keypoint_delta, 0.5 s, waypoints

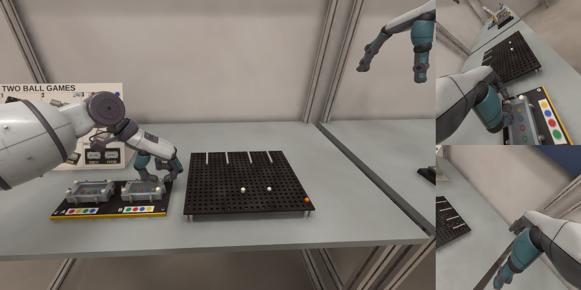R 455 109 565, 0 100 0, -39 0 92, 119, tips 21 -14 152, 30 130 154, 6 130 155. L -169 408 470, -5 100 1, -97 -4 -26, 5, tips 24 -39 133, 27 -74 136, 9 -55 80. Base. Head -23 31. Camera 1247, 0 52 86, 100 0 0

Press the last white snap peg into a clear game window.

R500500500t500500500 L514468498496500499505500501t500500500i500497500m500501511 B500500500
